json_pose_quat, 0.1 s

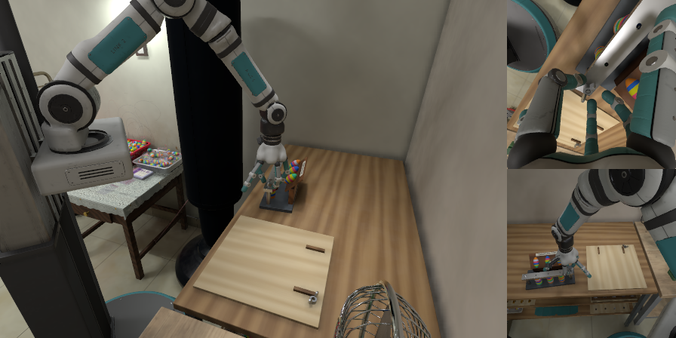R 596 -53 109, 1 0 -100, 53 -85 0, 37, tips 0 -26 147, 111 -36 131, 16 21 147, -15 22 146, -111 -36 130. Camera 169 -811 612, 38 80 -46, 90 -43 1
{"arm": {"position": [0.596, -0.053, 0.109], "rotation": [0.001, 0.961, 0.278, 0.003], "gripper": 0.037, "thumb": [0.000, -0.026, 0.147], "index": [0.111, -0.036, 0.131], "middle": [0.016, 0.021, 0.147], "ring": [-0.015, 0.022, 0.146], "little": [-0.111, -0.036, 0.130]}}

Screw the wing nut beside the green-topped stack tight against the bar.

{"arm": {"position": [0.618, -0.060, 0.114], "index": [0.113, -0.037, 0.129], "middle": [0.016, 0.022, 0.147], "ring": [-0.014, 0.021, 0.146], "little": [-0.112, -0.036, 0.129]}}
